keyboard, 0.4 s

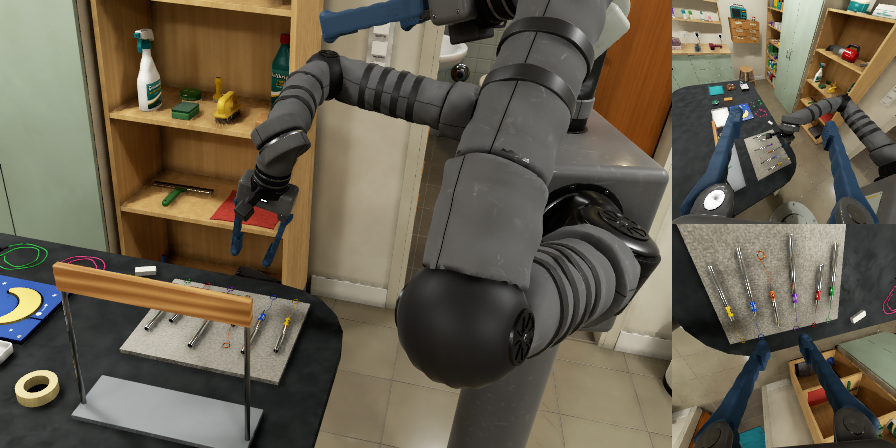R -112 618 963, -19 97 14, -96 -22 18, 46. L 53 141 742, -67 36 65, 70 1 72, 124. Camera 740, 4 49 87, 100 -7 0

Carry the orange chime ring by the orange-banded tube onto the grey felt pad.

R> r3 k1
